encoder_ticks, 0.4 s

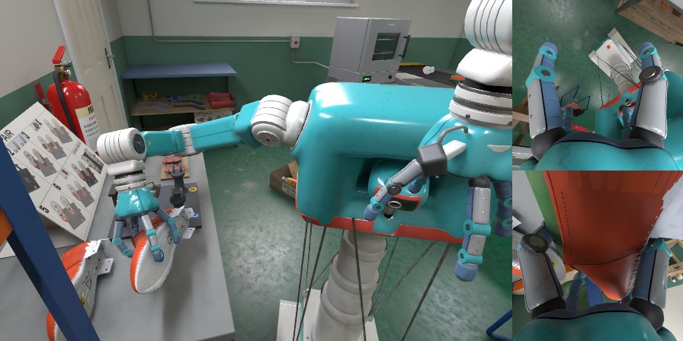R joints -32 58 47 124 -89 88 135, 268 -508 106, 39 28 -88, 55 69 47, 119, tips 0 -69 122, 61 0 124, 0 64 125, -24 0 120. L joints 121 23 -70 82 -61 97 -2, 350 -56 326, 0 0 -100, 0 -100 0, 126, tips 0 73 123, 73 0 123, 0 -73 123, -73 0 123. Torso joints 410. Base. Camera 631 -230 535, -85 -13 -51, -16 99 2
1688,2713,2584,3463,1038,3045,3589,119,0,-69,122,61,0,124,0,64,125,-24,0,120,3425,2309,1254,2977,1350,3155,2026,126,0,73,123,73,0,123,0,-73,123,-73,0,123,410,0,0,2048

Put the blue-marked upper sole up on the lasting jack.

1619,2541,2800,3414,1228,3056,3667,104,1,-33,126,7,1,114,7,22,124,-2,0,110,3424,2310,1254,2978,1350,3155,2027,126,0,73,123,73,0,123,0,-73,123,-73,0,123,410,0,0,2048
